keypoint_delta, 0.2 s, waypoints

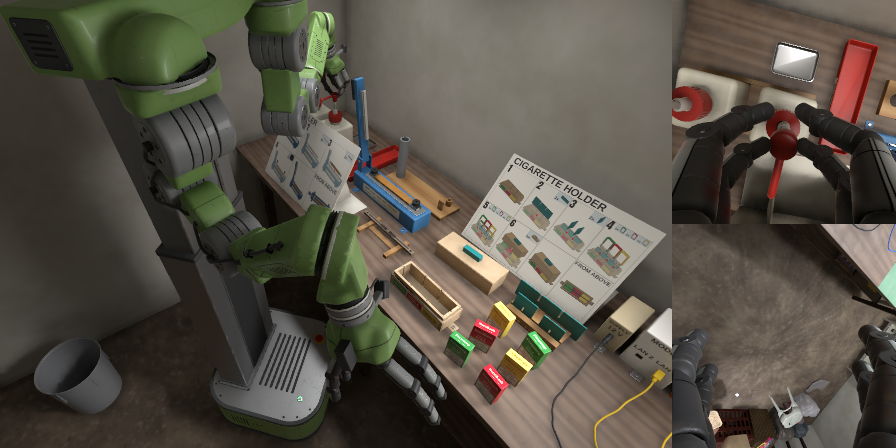R 61 537 217, 30 90 -30, 85 -40 -35, 126, tips 18 -74 147, 18 74 147, -18 74 147, -18 -74 147. L -2 615 1383, 21 95 22, 73 0 -69, 17, tips 19 16 146, 18 -16 147, -18 -19 147, -18 19 147. Base. Camera 898, -1 69 72, 100 1 0

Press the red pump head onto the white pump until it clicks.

R500500499500500501500501501m500500500r500500500 L501500499504500497497500503t500500500i500499500m500517494r500482493 B500500500
